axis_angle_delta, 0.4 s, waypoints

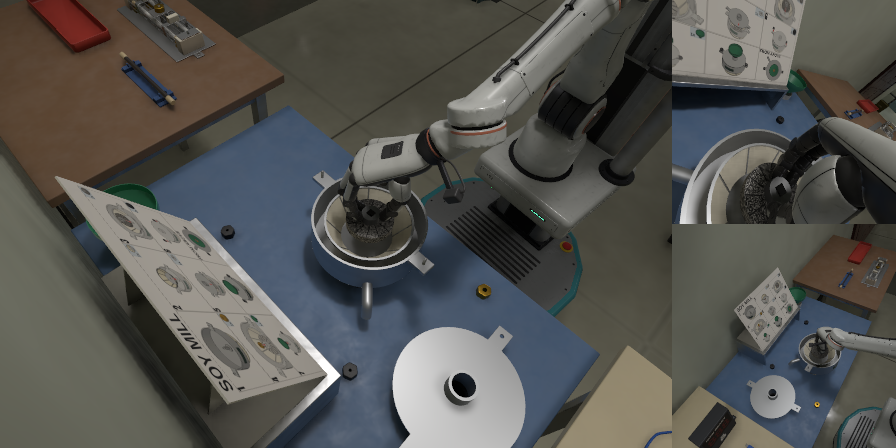R 624 -69 156, 1 0 -100, 63 -77 1, 28, tips 21 42 176, 33 92 178, 8 91 178, -14 61 80, -31 59 72. Base. Camera 1032 284 888, -37 -42 -83, -78 62 4

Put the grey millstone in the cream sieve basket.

position: 0.0 0.0 -1.9; gripper: 1.4; thumb: 0.2 2.5 -0.8; index: -0.2 -1.4 -0.4; middle: 0.0 -1.2 -0.5; ring: 0.0 0.0 0.0; little: 0.1 -0.1 0.1
base: 0.0 0.0 0.0
